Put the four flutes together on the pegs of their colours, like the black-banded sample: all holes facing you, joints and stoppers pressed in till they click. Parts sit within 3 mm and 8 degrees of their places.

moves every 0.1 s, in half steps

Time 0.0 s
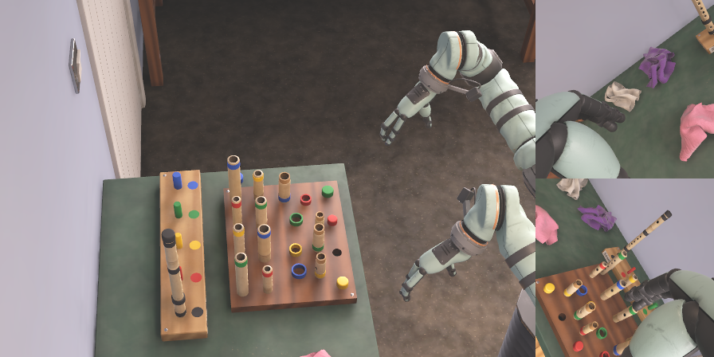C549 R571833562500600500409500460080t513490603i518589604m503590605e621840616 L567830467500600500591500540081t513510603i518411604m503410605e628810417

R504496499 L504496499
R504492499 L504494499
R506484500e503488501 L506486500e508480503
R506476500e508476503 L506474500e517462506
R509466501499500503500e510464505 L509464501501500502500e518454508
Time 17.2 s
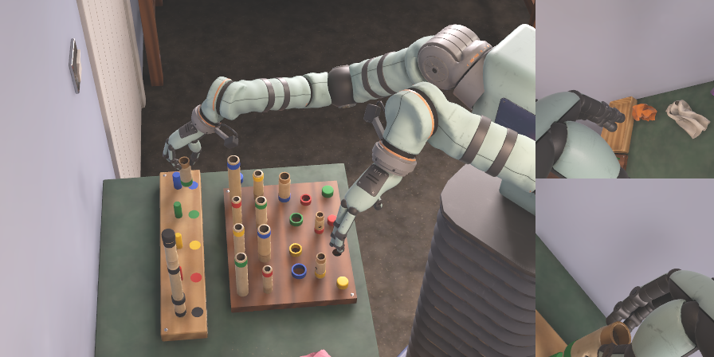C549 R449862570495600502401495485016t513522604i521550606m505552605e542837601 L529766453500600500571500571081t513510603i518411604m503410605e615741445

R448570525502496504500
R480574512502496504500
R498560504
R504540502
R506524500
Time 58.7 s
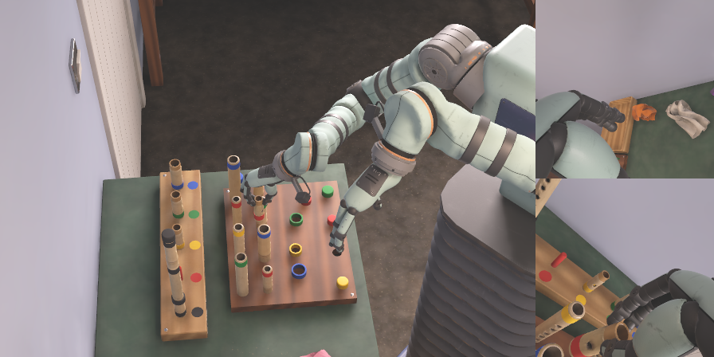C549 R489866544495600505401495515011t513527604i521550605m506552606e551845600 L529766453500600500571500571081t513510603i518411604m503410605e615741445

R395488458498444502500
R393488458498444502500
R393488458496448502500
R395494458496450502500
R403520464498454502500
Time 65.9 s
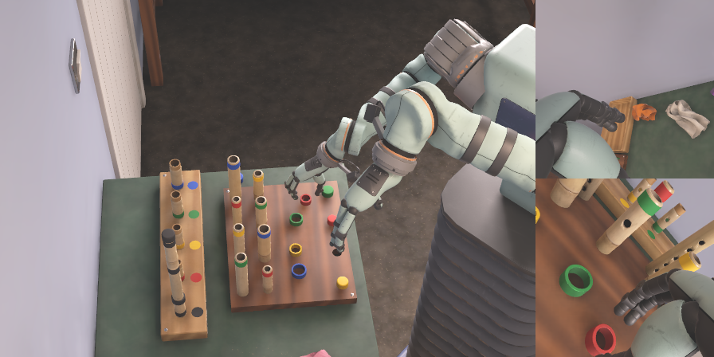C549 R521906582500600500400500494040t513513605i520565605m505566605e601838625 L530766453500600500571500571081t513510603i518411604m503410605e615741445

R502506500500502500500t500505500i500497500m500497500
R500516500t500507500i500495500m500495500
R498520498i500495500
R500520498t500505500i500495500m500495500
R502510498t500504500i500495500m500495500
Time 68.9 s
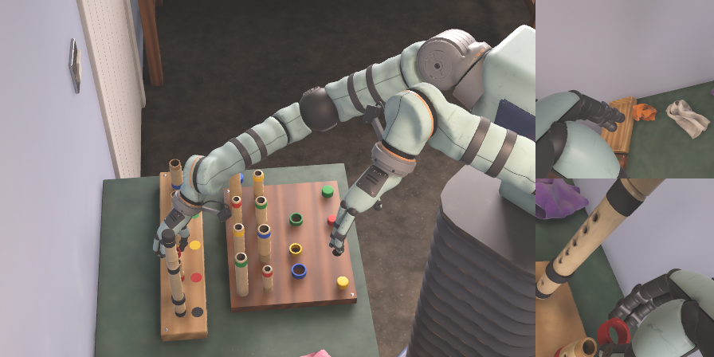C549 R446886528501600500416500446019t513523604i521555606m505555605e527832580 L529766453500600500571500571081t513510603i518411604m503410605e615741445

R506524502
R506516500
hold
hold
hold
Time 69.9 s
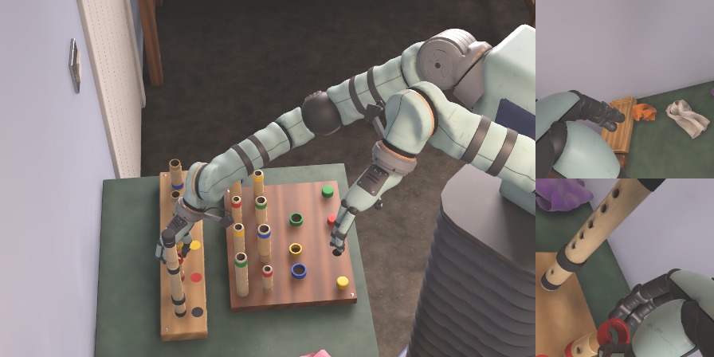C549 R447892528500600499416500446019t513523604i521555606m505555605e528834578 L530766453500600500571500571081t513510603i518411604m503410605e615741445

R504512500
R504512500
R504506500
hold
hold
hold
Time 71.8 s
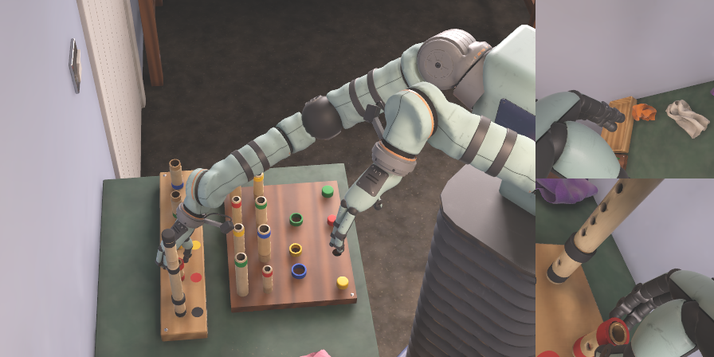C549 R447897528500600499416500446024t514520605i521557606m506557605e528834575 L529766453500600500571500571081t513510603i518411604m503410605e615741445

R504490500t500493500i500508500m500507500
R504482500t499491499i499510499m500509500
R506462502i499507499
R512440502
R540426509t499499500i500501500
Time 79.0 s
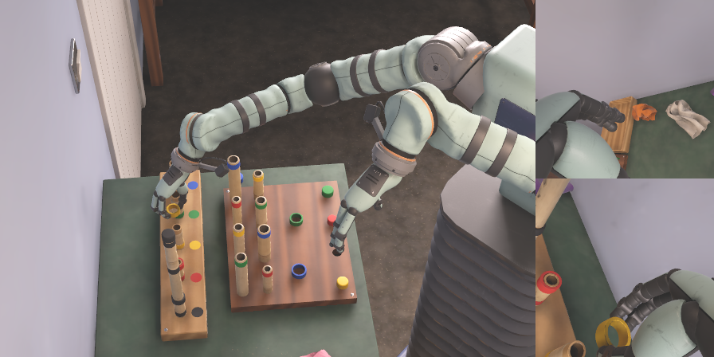C549 R445880550501600500416500445022t513521604i520556605m505555605e530829595 L529766453500600500571500571081t513510603i518411604m503410605e615741445

R504552500
R504534500
R504520500
R504510500
R504502500
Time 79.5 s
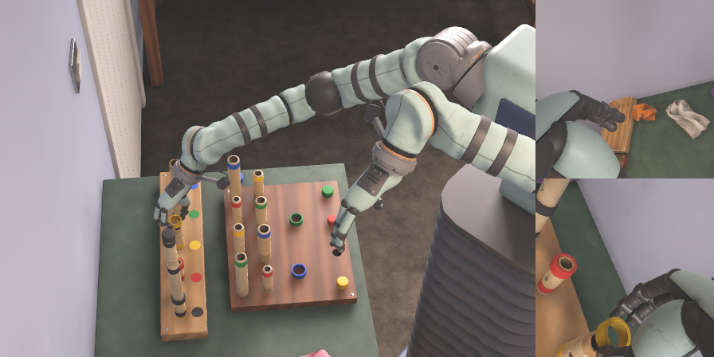C549 R445888550500600500416500445022t513521604i520556605m505555605e531832591 L530766453500600500571500571081t513510603i518411604m503410605e615741445

R504498500
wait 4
R504494500
hold
hold
hold
R504500500
R506506500502500500500
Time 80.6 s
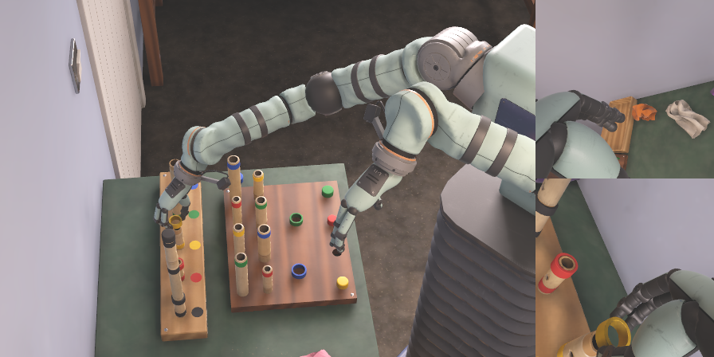C549 R445888550500600500416500445022t513521604i520556605m505555605e531832591 L530766453500600500571500571081t513510603i518411604m503410605e615741445

R506508500
R504510500
R502512500
R502512500
R504506500
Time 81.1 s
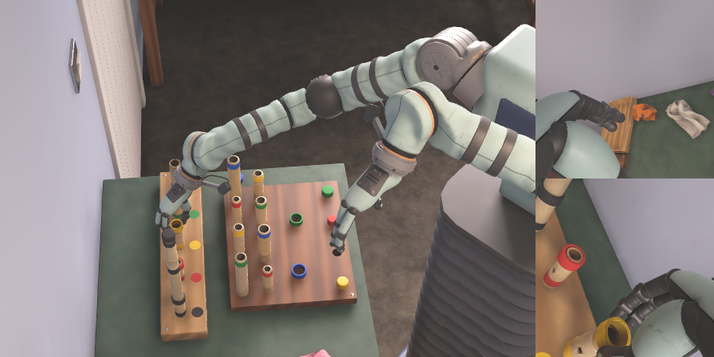C549 R446893550500600501416501445022t513521604i520556605m505555605e531833589 L530766453500600500571500571081t513510603i518411604m503410605e615741445

hold
hold
hold
R504504500
R504512500
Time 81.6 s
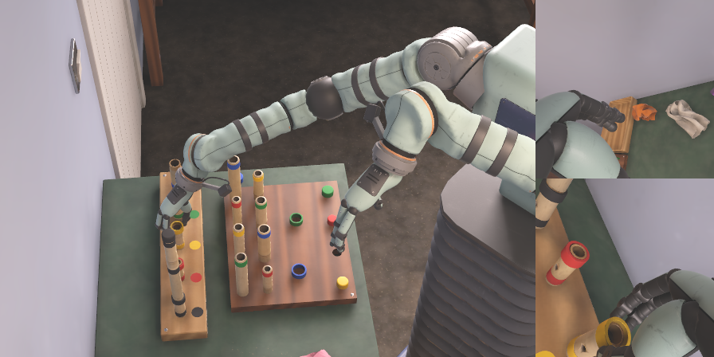C549 R446894551500600501416501445022t513521604i520556605m505555605e531833589 L530766453500600500571500571081t513510603i518411604m503410605e615741445

hold
Rt500514496i498491498m501493498
hold
hold
hold
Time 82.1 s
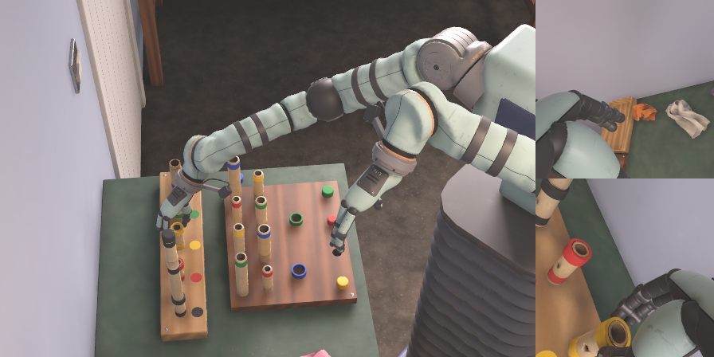C549 R446895550500600501416501445022t512521604i519556605m506556605e531834588 L530766453500600500571500571081t513510603i518411604m503410605e615741445

Rt500507499i500496499m500496499
Rt501500500i501500500m499500500
Rt500499500i500501500m500501500
Rt500499500i499502500m500502500
R502494500t500498500i499502500m500502500
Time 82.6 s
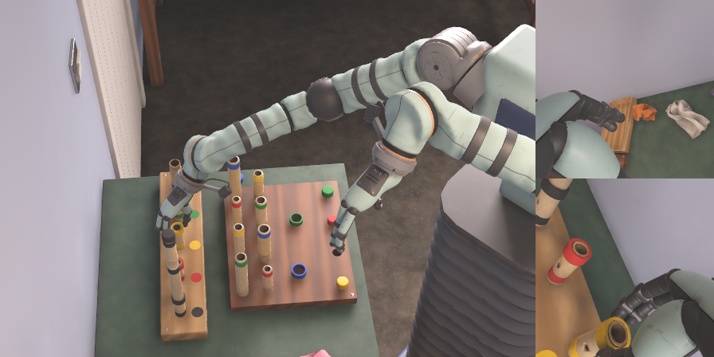C549 R446895551500600501416501445026t512519604i519558606m506558606e531834588 L530766453500600500571500571081t513510603i518411604m503410605e615741445

Rt500497500i500503500m500503500
R504490500t500492500i500508500m500509500
R504480500i500509500m500509500
R506458500i500506500
R514438504
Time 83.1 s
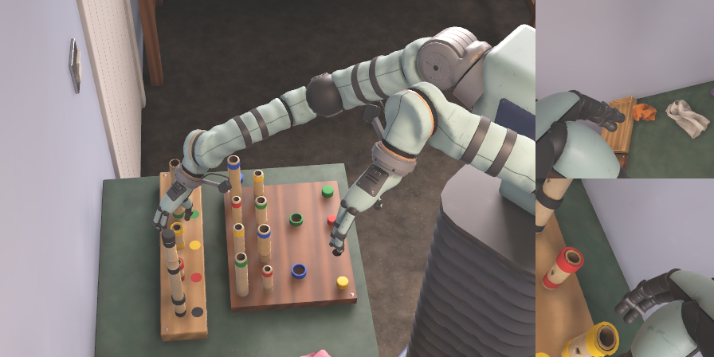C549 R446889551500600501416501445043t512511604i519567606m506567606e531833591 L529766453500600500571500571081t513510603i518411604m503410605e615741445

R548432511i501501500
R586440520e552500589
R615464528e572506593
R627488532e584506586
R633498532498500498500
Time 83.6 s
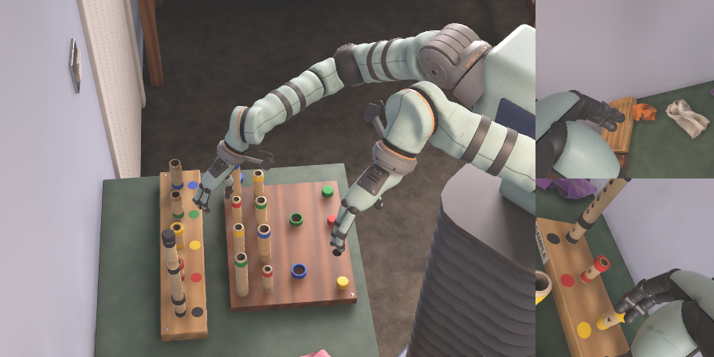C549 R472879557499600501416500445044t512510604i520568606m506568606e547832613 L530765454500600500571500571081t513510603i518411604m503410605e615741445

R633502532
R633504532
R631508532
R625524530e615506534
R613546528e612514516
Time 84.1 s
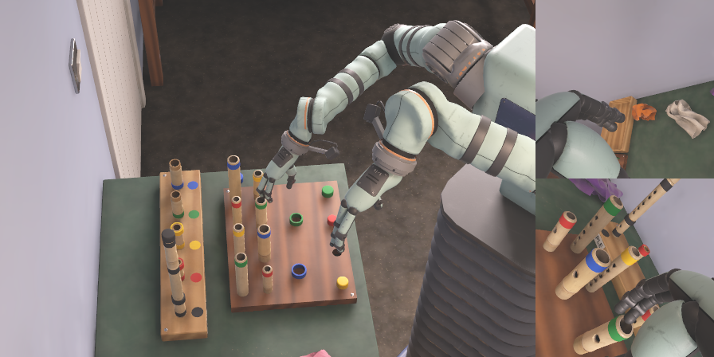C549 R507884566500600500416500445044t512510604i520568606m506568606e576832629 L530766453500600500571500571081t513510603i518411604m503410605e615741445

R576580519e584522494
R540604509
R516592504
R504566500
R502532498
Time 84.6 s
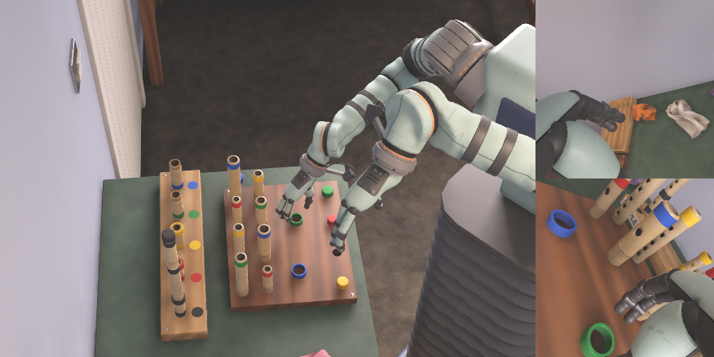C549 R514906568500600500416500445044t512510604i520568606m506568606e588839624 L529766453500600500571500571081t513510603i518411604m503410605e615741445

hold
R504496500
hold
R502498500t500503500i500497500m500497500
R500508500t500505500i500495500m500494500
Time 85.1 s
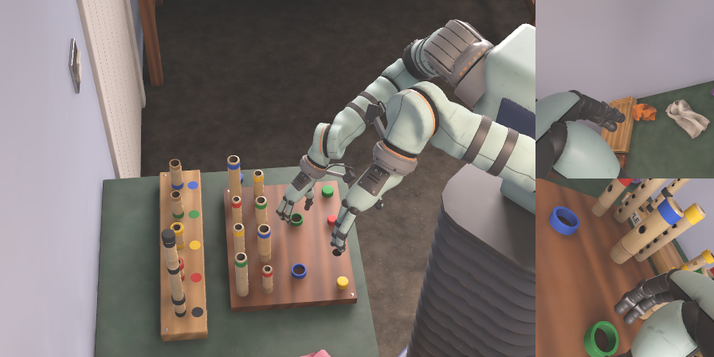C549 R515907568500600500416500445042t512512604i520566606m506566606e588840624 L530766453500600500571500571081t513510603i518411604m503410605e615741445

R498516498t500505500i500495500
R500520498500502502500t500505500i500494500m500494500
R502518500t500504500i500494500m500494500
R502510500500500500500t500504500i500494500m500494500
R502500500t500504500i500494500m500494500
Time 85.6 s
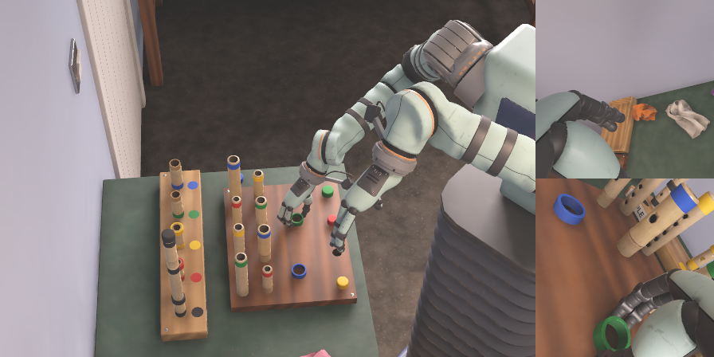C549 R514912567500600500416500446028t513517605i520558606m506558606e588842622 L530766453500600500571500571081t513510603i518411604m503410605e615741445

Rt500499500i500494500m500499500
Rt501505499i499497499m500497499
Rt501512497i499496498m500495497
R502492500t502516496i499496498m499494497
R502468500t501511498m499496499
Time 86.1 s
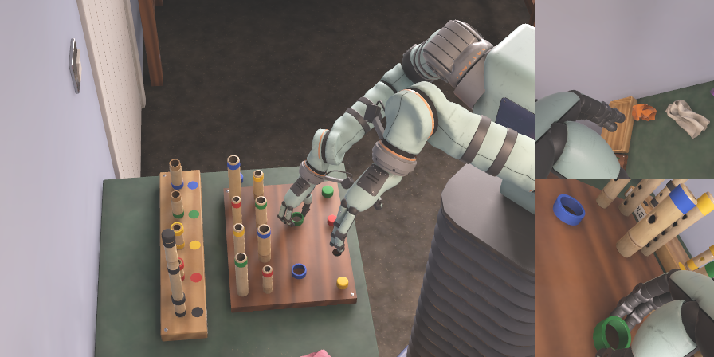C549 R514910568500600500416500446025t513519604i520557605m505556605e588842622 L530766453500600500571500571081t513510603i518411604m503410605e615741445

R502438500m500495499
R498408500
R488390500t501511498i499494499m500495498
R458396503t501513497i499493498m500494497
R424414505t501515497m500493497
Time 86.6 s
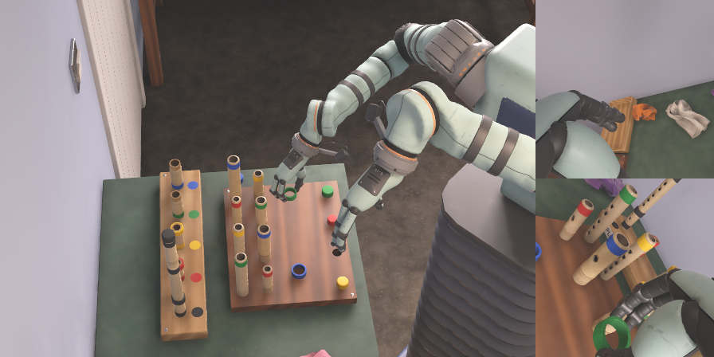C549 R507886568500600500416500446025t513518604i520556605m505555605e583833630 L530765453500600500571500571081t513510603i518411604m503410605e615741445

R398442506
R382466508e404480486
R378476508e407486474
R378476508e409486466
R380476510e413486458
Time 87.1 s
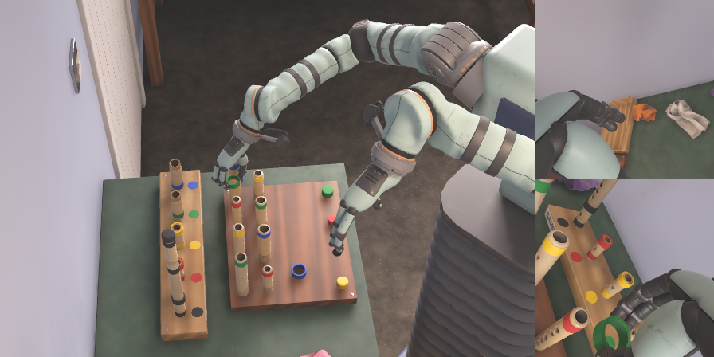C549 R474878570501600500416501446024t513519604i520556605m506555605e556826625 L529766453500600500571500571081t513510603i518411604m503410605e615741445

R380478510
R380480510
R386488510
R416516508
R452544503
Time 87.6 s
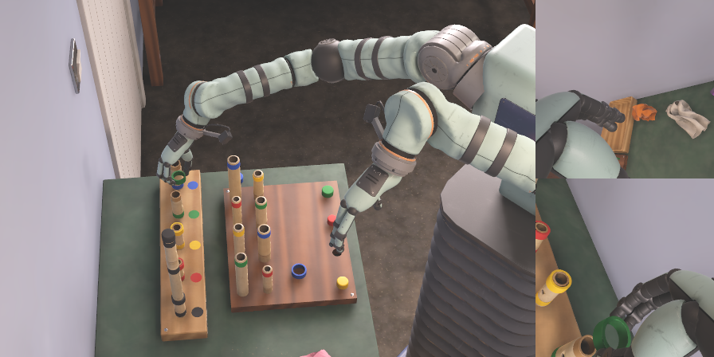C549 R446878573501600499416500446024t513519604i520556605m506555605e535824608 L529766453500600500571500571081t513510603i518411604m503410605e615741445

R482546500
R500536500
R506524500
R506514500
R504506498
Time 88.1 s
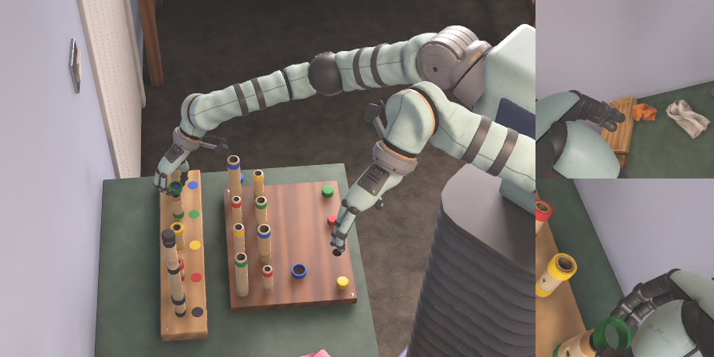C549 R444886573500600500416500446024t513519604i520556605m506555605e533827601 L530765453500600500571500571081t513510603i518411604m503410605e615741445

hold
hold
hold
R504500500
R504506500500500498500
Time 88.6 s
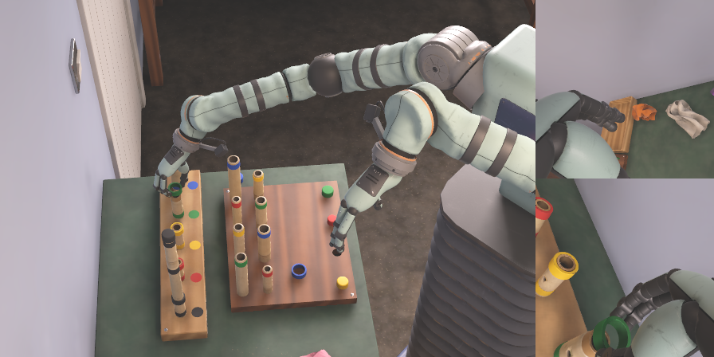C549 R444887573500600500416500446024t513519604i520556605m506555605e533828601 L529766453500600500571500571081t513510603i518411604m503410605e615741445

R504508500
R504510500
R502512500t500515496m499494498
R502512500
R504506500
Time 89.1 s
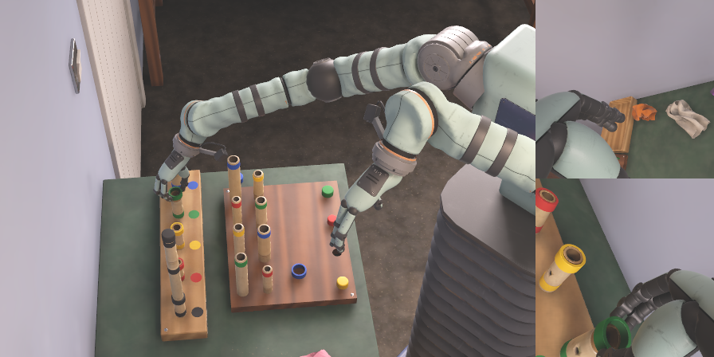C549 R444891573501600500416501446024t512519604i520556605m505556605e532829598 L530766453500600500571500571081t513510603i518411604m503410605e615741445

R504500500
hold
hold
R504504500
R504510500
R504506500
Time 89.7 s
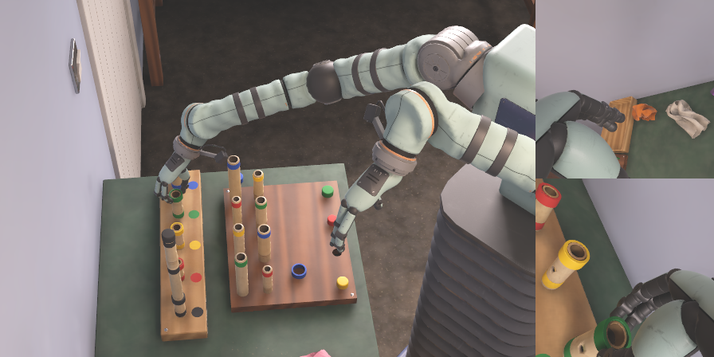C549 R444893573501600500416501446024t512519604i520556605m505556605e532830597 L530766453500600500571500571081t513510603i518411604m503410605e615741445

hold
hold
R502496500t501507498i499496499m500497499
R502494500t500499500i500499500m500499500
Ri500501500m500501500
Rt500499500i500502500m500502500
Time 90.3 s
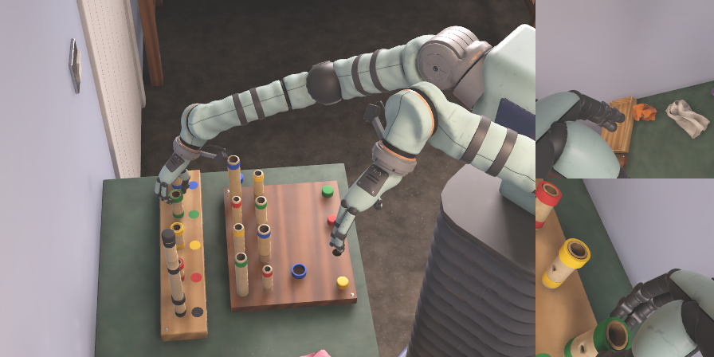C549 R444893573501600500416501446027t512517604i520557605m505556605e532830597 L529766453500600500571500571081t513510603i518411604m503410605e615741445

Rt500499500i500503500m500503500
R504494500t500498500i500503500m500503500
R504488500t500493500i500509500m500510500
R504480500t501493500i500509500m500510500
R506462500t501495500
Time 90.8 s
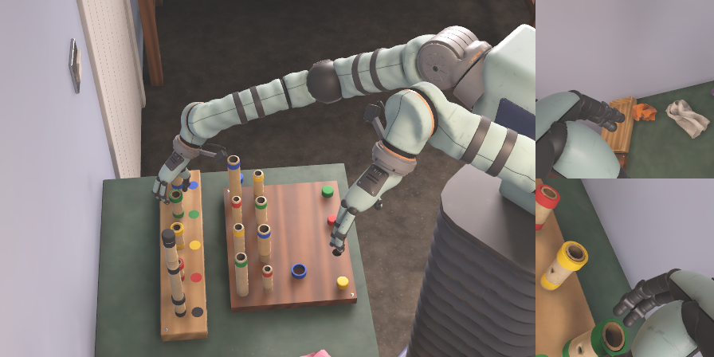C549 R444892573501600500416501446041t512511604i520566605m505566605e532829598 L530766453500600500571500571081t513510603i518411604m503410605e615741445

R512442496
R538430477
R569434459i500501500
R595458446e549500559
R611484436
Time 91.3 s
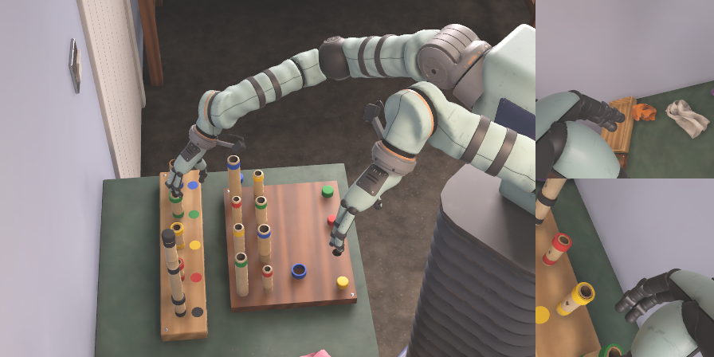C549 R457877565500600501416501446047t512509604i520569605m505569605e540826613 L530766453500600500571500571081t513510603i518411604m503410605e615741445

R615496432498500500500
R613498432
R613500432e544532509
R613500434e542538499
R613504434e542542489
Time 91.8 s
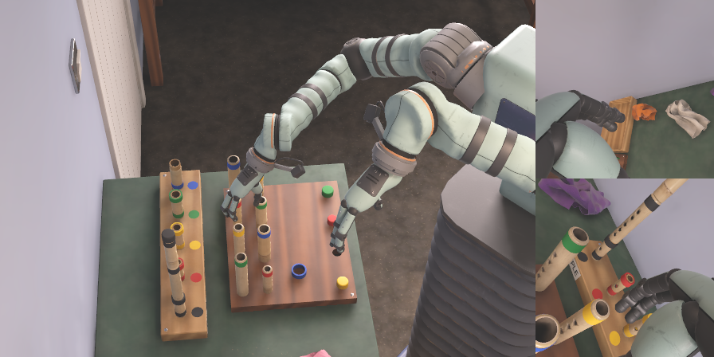C549 R487877547500600500416500446047t512509604i520569605m505569605e553833618 L529766453500600500571500571081t513510603i518411604m503410605e615741445

R611516434
R603540440
R589566448
R563588463
R538602477500498500500
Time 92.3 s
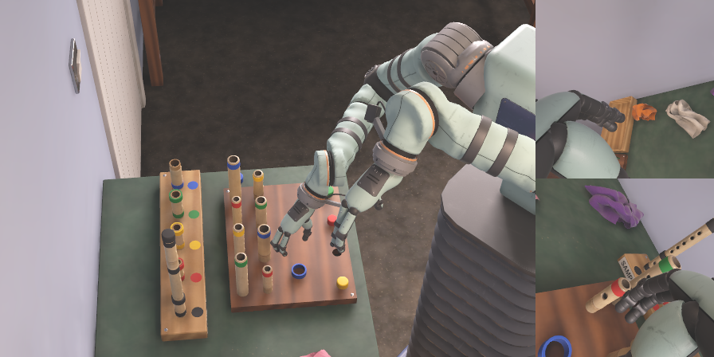C549 R512892532500600500416500446047t512509604i520569605m505569605e567847610 L530766453500600500571500571081t513510603i518411604m503410605e615741445

R520588490
R510560498
R504530500
hold
hold
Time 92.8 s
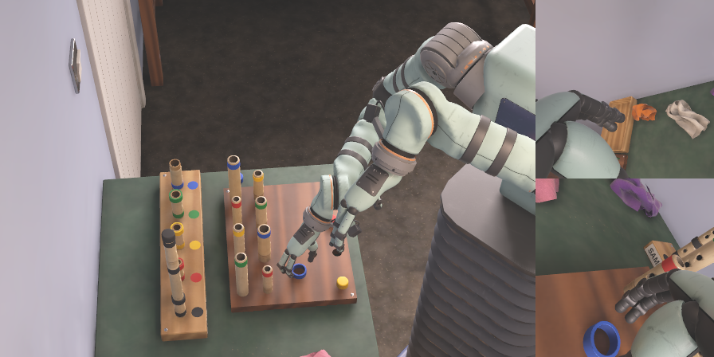C549 R514907531500600500416500445047t512509604i520569605m505569605e571850607 L529766453500600500571500571081t513510603i518411604m503410605e615741445

hold
R500516502t500506500i500495500m501495500
R498532502
R500522500i500495500m500495500
Rt500504500i500495500m500495500
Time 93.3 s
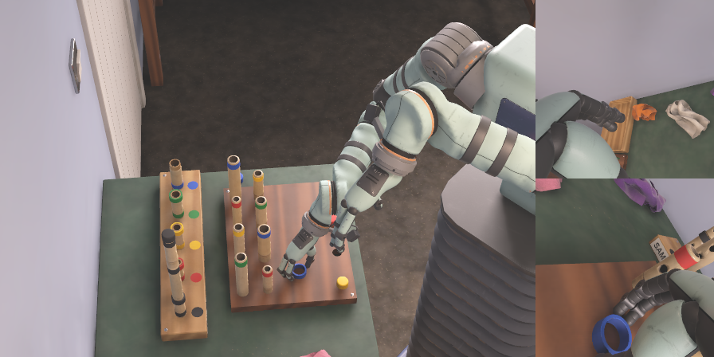C549 R514912531500600500416500445036t513515604i520564605m505564605e571851606 L529766453500600500571500571081t513510603i518411604m503410605e615741445

Rt500504500i500495500m500495500
Ri500495500m500495500
Rt500504500i500495500m500495500
Rt500499500i499500500m500495500
Rt500505499i499498499m500498499
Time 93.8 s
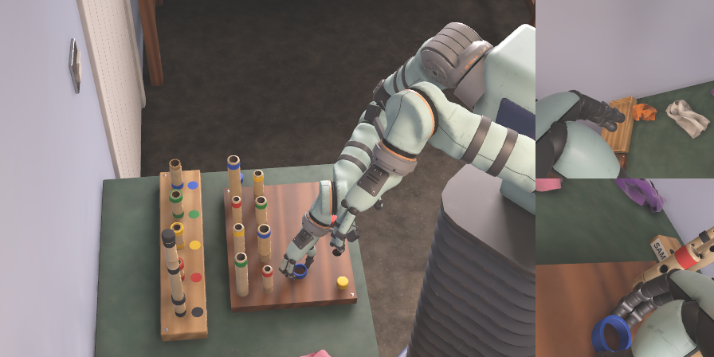C549 R514912531500600500416500445030t513516605i520559605m506558606e571851605 L530766453500600500571500571081t513510603i518411604m503410605e615741445

R502492500t501511498i499496499m500497498
R502470502t501517496i499493498m500495497
R500442504t501515497
R494414508i499492499m499493498
R484394516t501514497
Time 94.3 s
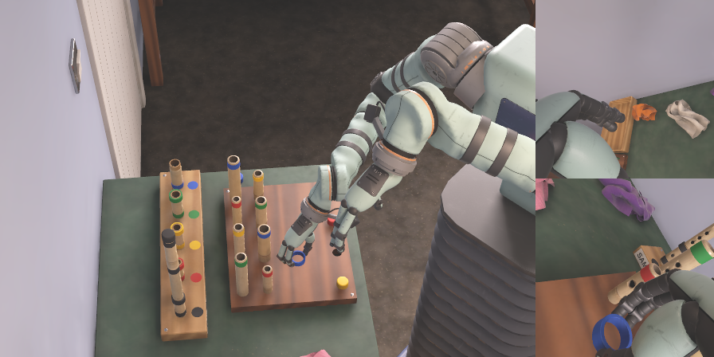C549 R512897532500600500416500445027t513518604i520559605m505558605e569849609 L530766453500600500571500571081t513510603i518411604m503410605e615741445

R469394531e459458539
R451404545e451444545
R435424559e455438547
R425444571
R419464578
